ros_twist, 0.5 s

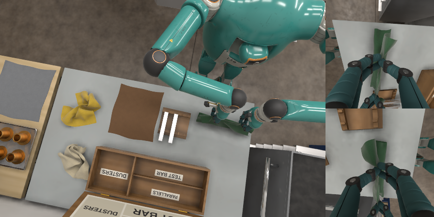R 417 -72 955, 12 0 -99, -99 0 -12, 0, tips 0 -7 145, 12 3 147, -12 3 147. L 428 65 953, 13 -1 -99, 99 0 13, 0, tips 0 5 145, 12 -5 147, -12 -5 146. Base. Camera 577 -295 1804, -16 -3 -99, -20 98 0

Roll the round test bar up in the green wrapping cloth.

right_twist: {linear: {x: -0.069, y: 0.000, z: -0.037}, angular: {x: 0.01, y: -0.09, z: 0.00}}
right_gripper: {position: 0.000}
right_thumb: {thumb_x: 0.000, thumb_y: 0.000, thumb_z: 0.000}
right_index: {index_x: 0.000, index_y: 0.000, index_z: 0.000}
right_middle: {middle_x: 0.000, middle_y: 0.000, middle_z: 0.000}
left_twist: {linear: {x: -0.069, y: -0.001, z: -0.036}, angular: {x: 0.00, y: -0.09, z: 0.00}}
left_gripper: {position: 0.000}
left_thumb: {thumb_x: 0.000, thumb_y: 0.000, thumb_z: 0.000}
left_index: {index_x: 0.000, index_y: 0.000, index_z: 0.000}
left_middle: {middle_x: 0.000, middle_y: 0.000, middle_z: 0.000}
cmd_vel: {linear: {x: 0.000, y: 0.000}, angular: {z: 0.000}}
